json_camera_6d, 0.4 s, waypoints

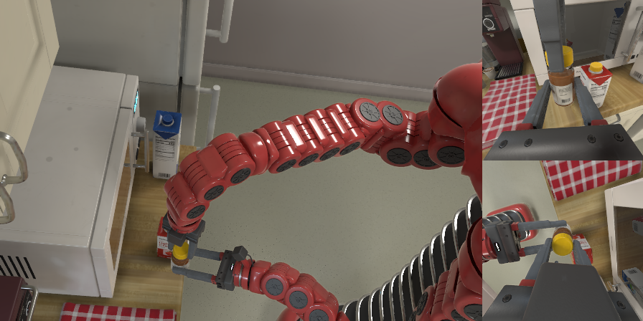R -135 201 1183, -13 57 81, -91 -40 13, 38. L -139 235 1229, -95 -14 26, 28 -76 58, 42. Camera 1280, 14 -57 -81
{"right": {"position": [-0.135, 0.201, 1.183], "rotation": [-0.400, 0.715, -0.573, -0.907, -0.401, 0.133], "gripper": 0.038}, "left": {"position": [-0.139, 0.235, 1.229], "rotation": [-0.117, -0.629, -0.769, 0.276, -0.764, 0.583], "gripper": 0.042}}

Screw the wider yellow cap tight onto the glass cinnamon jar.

{"right": {"position": [-0.135, 0.202, 1.183], "rotation": [-0.953, 0.147, -0.265, -0.271, -0.804, 0.529], "gripper": 0.000}, "left": {"position": [-0.139, 0.234, 1.229], "rotation": [-0.116, -0.631, -0.767, 0.276, -0.762, 0.586], "gripper": 0.032}}
